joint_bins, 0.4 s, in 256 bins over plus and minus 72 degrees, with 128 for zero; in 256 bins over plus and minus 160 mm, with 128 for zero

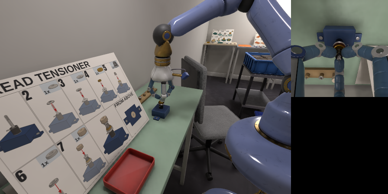R joints 71 45 74 110 -48 65 -20, 461 -127 72, -1 0 -100, 74 67 0, 11, tips 0 -15 132, 11 6 132, -11 6 132. Torso joints 507. Base. Camera 438 436 357, 14 -89 -44, -99 -15 -1

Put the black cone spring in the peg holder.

130 125 131 126 132 132 125 0 128 128 128 128 128 128 128 128 128 128 128 128 128
